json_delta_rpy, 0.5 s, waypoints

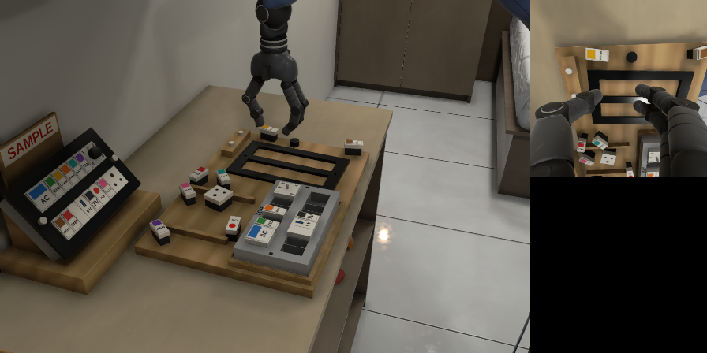R 782 -269 113, -1 1 -100, -96 26 1, 54, tips 0 -39 177, 15 37 178, -15 37 178. Base. Camera 587 876 697, 16 -83 -54, -98 -18 -1

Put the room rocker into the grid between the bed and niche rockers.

{"arm": {"position": {"x": 32.7, "y": -73.4, "z": -7.1}, "rotation": {"roll": -0.3, "pitch": -0.3, "yaw": -1.1}, "thumb": {"thumb_x": 0.0, "thumb_y": 0.3, "thumb_z": 0.0}, "index": {"index_x": 0.0, "index_y": 0.2, "index_z": 0.0}, "middle": {"middle_x": 0.0, "middle_y": 0.2, "middle_z": 0.0}}}
